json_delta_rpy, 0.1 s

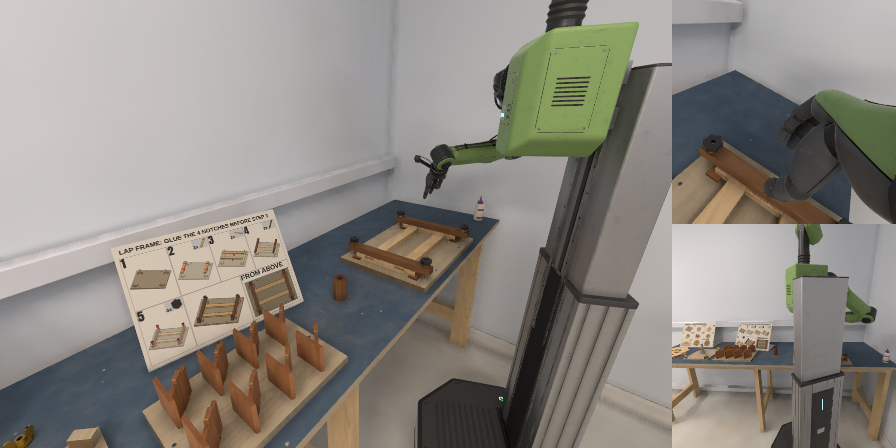R 271 -440 211, 24 -17 -96, -25 -96 11, 46, tips 15 16 124, 24 78 126, 6 77 125, -10 40 65. Base. Camera 323 822 567, 25 -90 -37, -97 -25 -3

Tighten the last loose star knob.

{"arm": {"position": {"x": -0.2, "y": 0.2, "z": 1.1}}}
